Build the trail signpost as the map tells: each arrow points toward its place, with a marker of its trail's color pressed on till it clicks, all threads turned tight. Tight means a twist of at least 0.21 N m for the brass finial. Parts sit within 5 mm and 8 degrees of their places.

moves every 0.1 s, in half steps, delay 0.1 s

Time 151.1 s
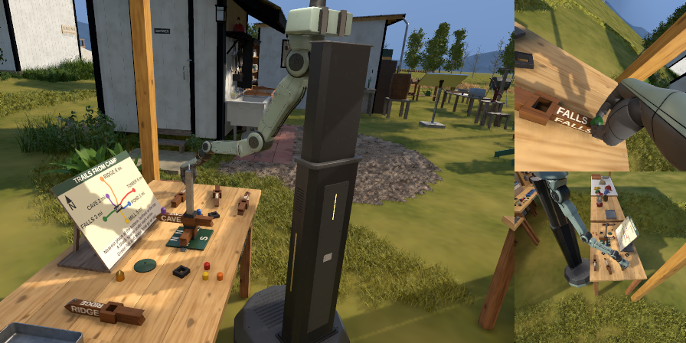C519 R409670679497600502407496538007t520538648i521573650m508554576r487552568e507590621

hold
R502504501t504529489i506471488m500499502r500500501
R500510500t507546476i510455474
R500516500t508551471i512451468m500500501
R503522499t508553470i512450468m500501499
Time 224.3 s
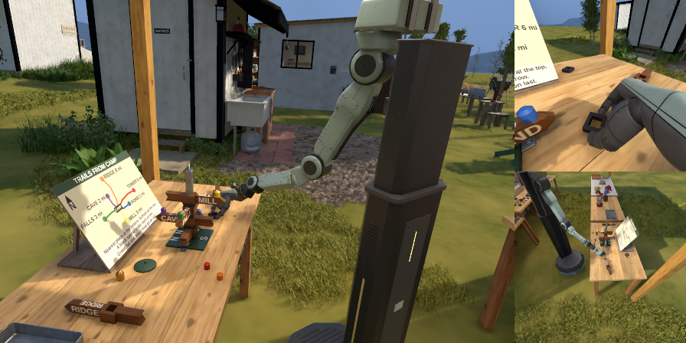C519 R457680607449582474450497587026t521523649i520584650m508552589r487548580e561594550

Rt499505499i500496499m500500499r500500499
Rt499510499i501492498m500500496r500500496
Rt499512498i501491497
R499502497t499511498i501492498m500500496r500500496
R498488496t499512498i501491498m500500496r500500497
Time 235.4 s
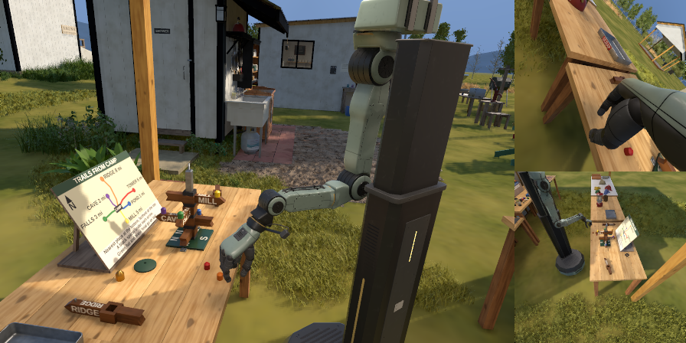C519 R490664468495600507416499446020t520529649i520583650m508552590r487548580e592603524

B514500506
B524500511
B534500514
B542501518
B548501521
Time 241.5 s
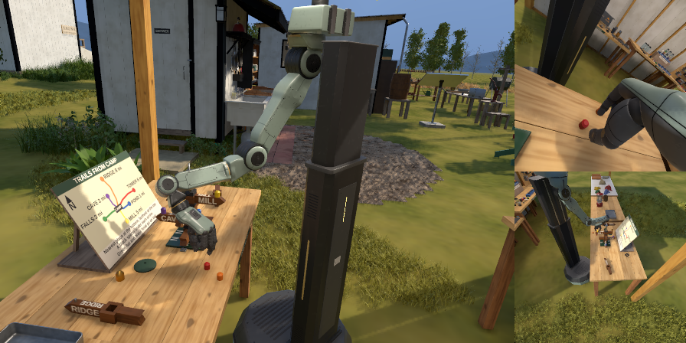C519 R458663502503600498593496463020t520529649i520583650m508552590r487548580e498588551

R510532504501500499500
R514544505
R514548503t500502500i500497500
R511546503t500505500i500493500
R507538501
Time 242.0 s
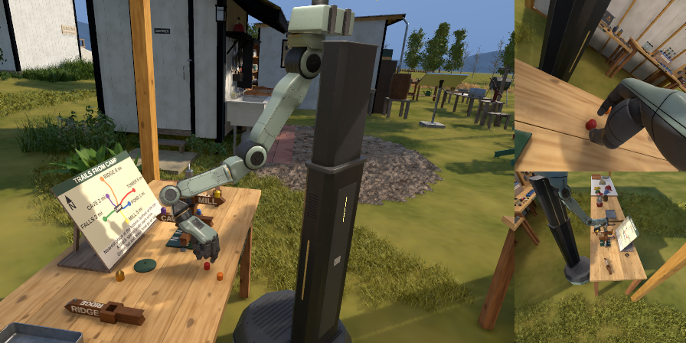C519 R461673503504600499593496463018t520530649i520582651m508552590r487548580e497587551

R503528500t500505500i501493500
R500518500t500504500i501493500
R499508501t500504500i501493500
Rt500499500i500497499
Rt500506498i501492497m500500499r500500499
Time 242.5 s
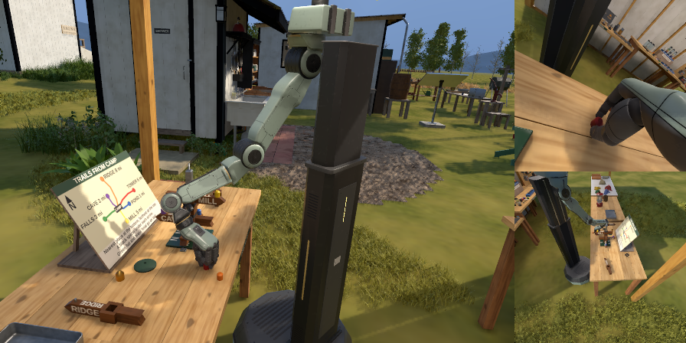C519 R461679503504600499593496463008t520535649i521573651m508552590r487548580e495585549

R500502500501500501500t501514496i502487495m500500496r500500496
Rt502520494i503483494
Rm500500496r500500496
R500498500t502518495m500500496r500500497
R500484500r500500497
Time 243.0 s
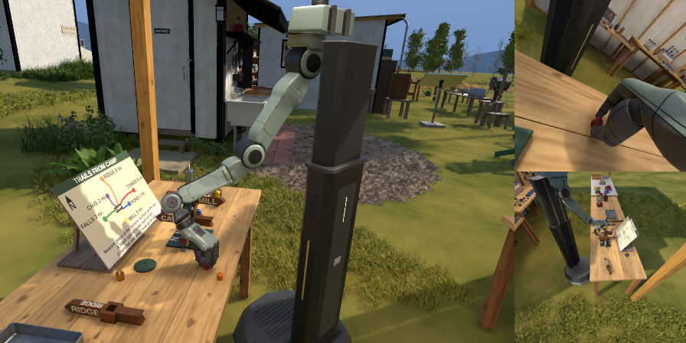C519 R461679503503600499593497463007t519536648i522571650m508553585r487548575e495586549

R500470497500502500500m500500496r500500497
R498454490500506500500m500500496r500501497
R498446482497508500500
R496456463496514502500m500500496r500501497
R498476451496520502500
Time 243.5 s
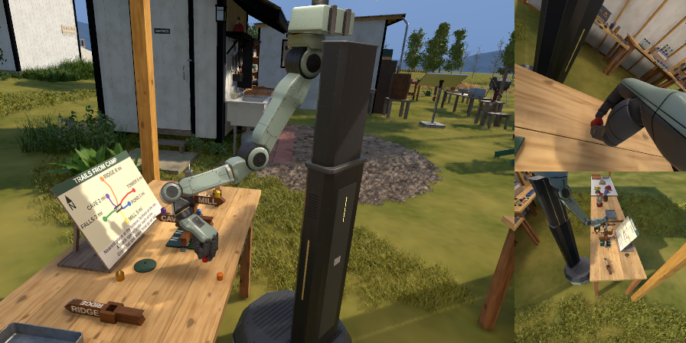C519 R460668500502600498591497458007t519536648i522571650m508553580r487549571e500588551

R499488449496520502500
R500492456496516502500t503518495m500501498r500501498
R501494470496512502500
R501498482496508502500
R501500490r500502499
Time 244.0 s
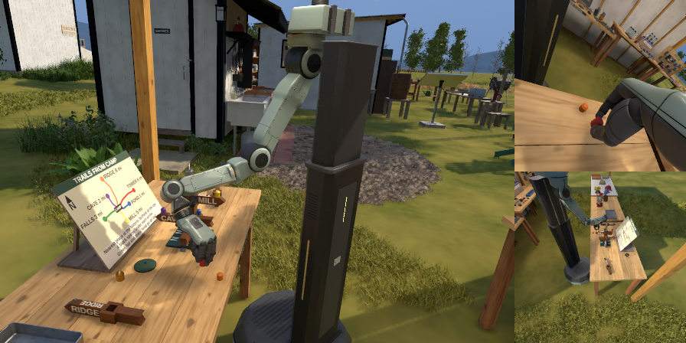C519 R460665488500600495583497445007t519536648i522571650m508554576r487550568e501589550

hold
hold
hold
hold
R500510500e501512501
R500526500e501528501
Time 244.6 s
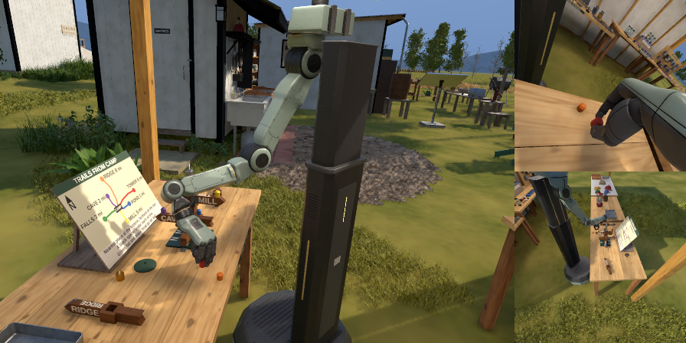C519 R460666487500600494583497444007t520536648i522571650m508554576r487552567e502589550

R500538500e501540501
R500542500e501544501
R500538500e501542501
R500524500e501528501
R500510500
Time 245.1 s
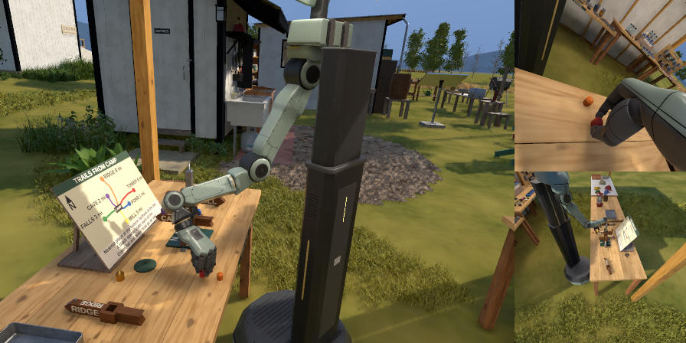C519 R460675487500600494583496444007t520536648i522571650m508554576r487552567e502599550

hold
hold
hold
R499496501500506500500
R499492501499514501500
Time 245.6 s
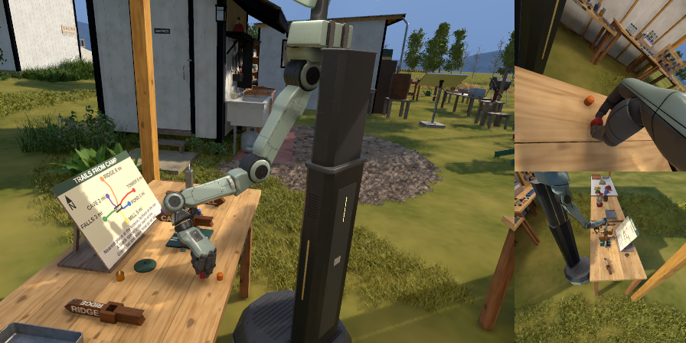C519 R460677487500600494583496444007t520536648i522571650m508554576r487552567e501600550

R499490501499520501500
R497488503499526501500
R496484502499530501500t504518495
R494482500499534501500
R493482502499538501500
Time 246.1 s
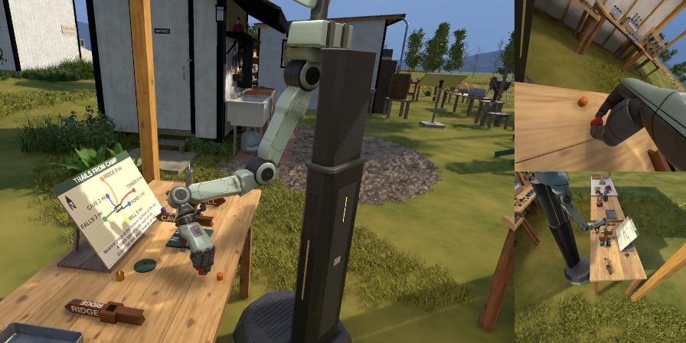C519 R459673487497600493567497426007t520536648i522571650m508554576r487552567e508604555

R494482503499538501500
R496480502499536501500
R494480500499536501500
R493482502499538501500
R496482502497538503500
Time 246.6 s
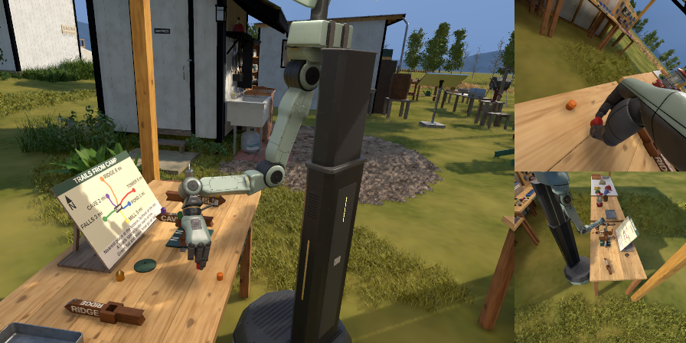C519 R457667488494600494536497407007t521536648i522571650m508554576r487552567e517609562

R496480502499536504500
R494480500500536503500
R494482500500536503500
R494482500500536503500
R494482500500536503500
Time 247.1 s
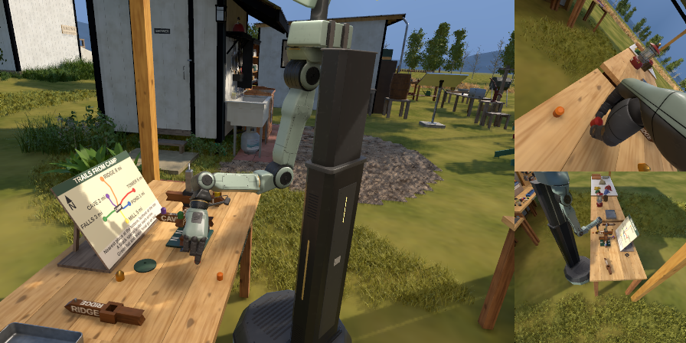C519 R455662488490599496501497400007t521536648i522571650m508554576r487552567e527612567

R496482502500538503500
R494480503500538503500
R494480503500536503500
R494478503500536503500
R494480506500536500500
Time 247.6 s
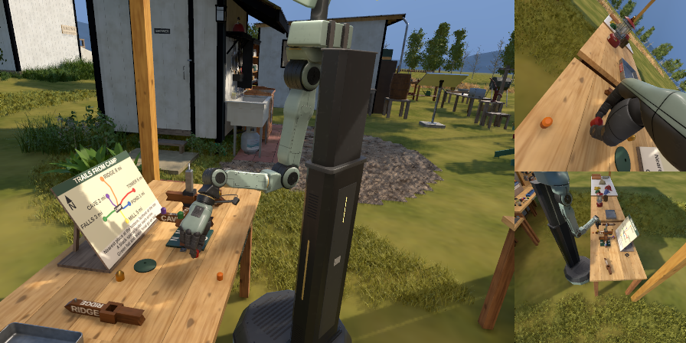C519 R454656489487599501465496406007t521536648i522571650m508554576r487552567e534613570

R496480507500538500500
R496478510501538501500
R496476513501536501500
R497476514501536501500
R498476517501538501500
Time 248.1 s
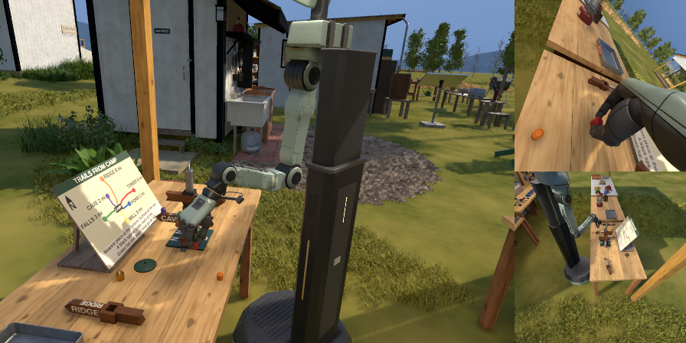C519 R452650492488599505434496425007t521536648i522571650m508554576r487552567e537613571

R498474520500538500500
R499474524500536500500
R498474528500536500500
R499472533501536499500
R501470534501536499500
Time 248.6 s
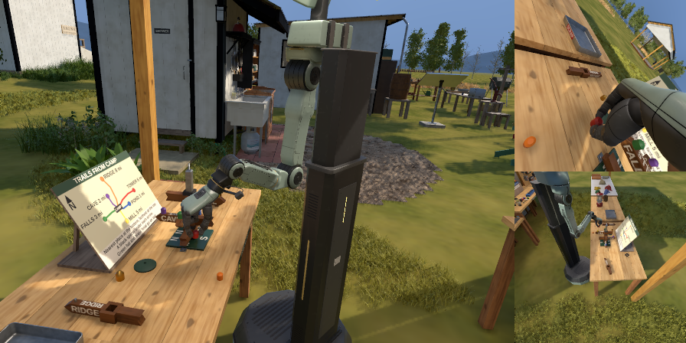C519 R452643499491599509412496453007t521536648i522571650m508554576r487552567e538614571

R501468540500538500500
R502466547500538500500
R504464554500536500500
R506464561500536497500
R507462568499536499500
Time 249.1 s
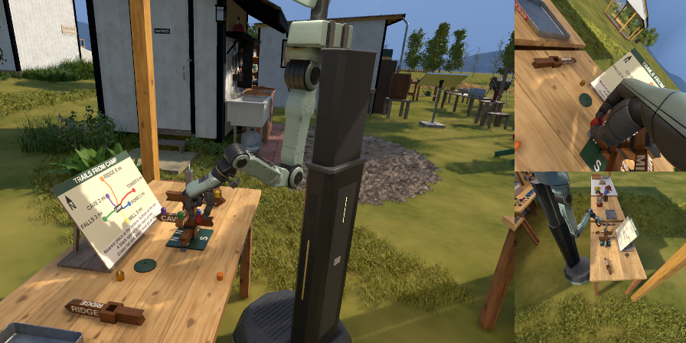C519 R453633512494599510401495488007t521536648i522571650m508554576r487552567e538614572

R507458576499536499500
R512454586497536500500
R513454593496534499500
R515458597496530499500
R515462600497530500500
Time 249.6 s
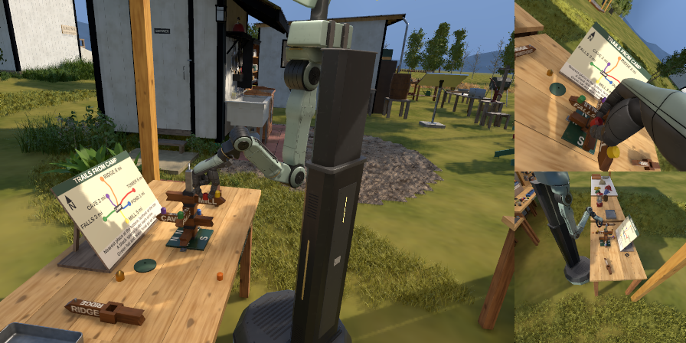C519 R456621535498600506403496522007t521536648i522571650m508554576r487552567e541614575

R514470602497532500500
R512478595499532501500
R508488558500520500500
R502496518
hold
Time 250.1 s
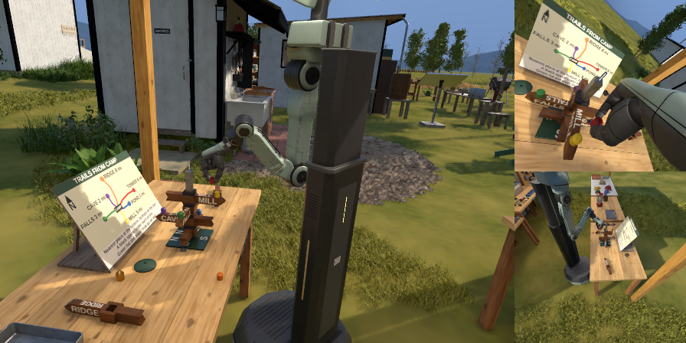C519 R459615557498600503411497545007t521536648i522571650m508554576r487552567e546614579

hold
R504500540501516501500
R507500579499532501500
R508504588497536500500
R506510583499538501500
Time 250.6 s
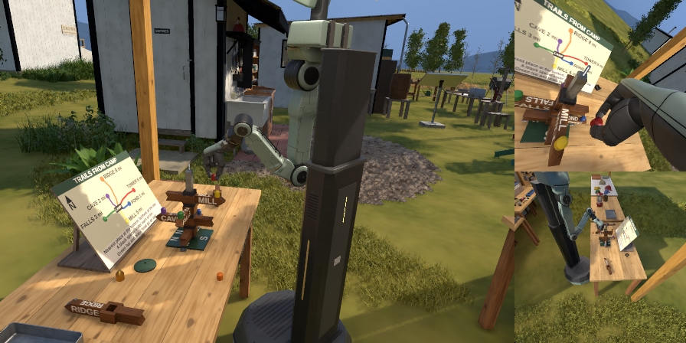C519 R460615567498600503419497558007t521536648i522571650m508554576r487552567e547614579

R503516578500538503500
R502522574501538501500
R502526571501538501500
R501530568501538501500
R501534565500538500500
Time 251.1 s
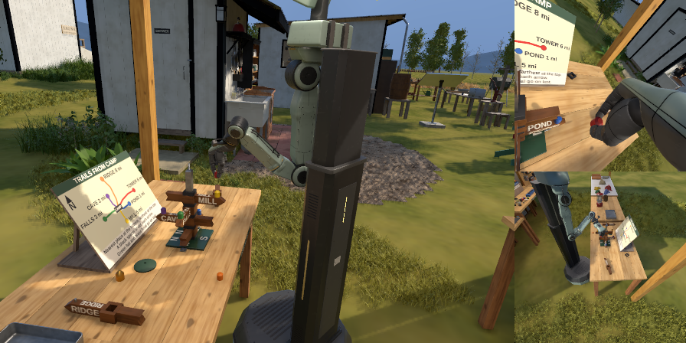C519 R460620588498600502445497583007t521536648i522571650m508554576r487552567e551614579

R499536562500536500500t501518495i502484495
R497540561501536501500
R497542558501538501500
R497544558501538501500
R496544557503538500500
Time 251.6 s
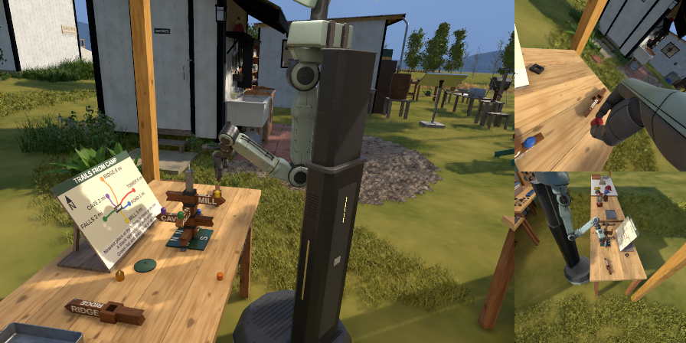C519 R460631605498600502478497598007t520537648i521572650m508554576r487552567e549614578

R495546554501538499500
R497546550500534500500
R498528531501522501500
hold
hold
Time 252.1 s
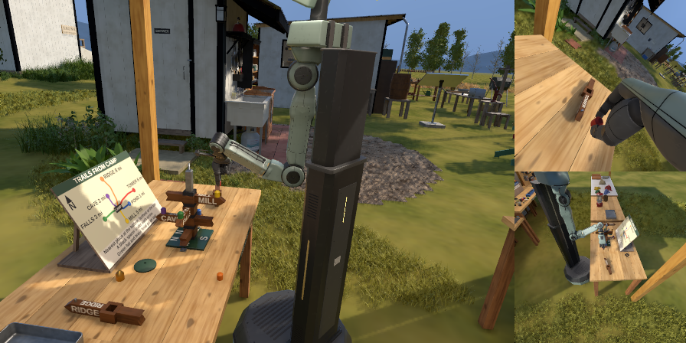C519 R459641617499600503506497600007t520537648i521572651m508554576r487552567e543614578

hold
R495524520500514497500
R492548543500530497500
R491554550500536500500
R493552548500538500500
